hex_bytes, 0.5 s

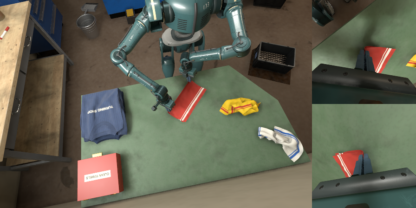R 6 1005 375, 20 97 -15, -79 25 55, 3. L 160 1003 596, 22 96 -15, 79 -26 -55, 3. Base. Camera 1843, -7 92 38, 100 8 0

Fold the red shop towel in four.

8089BE87C8137F080FF247FF63D87D7FD8027F5F29800800800
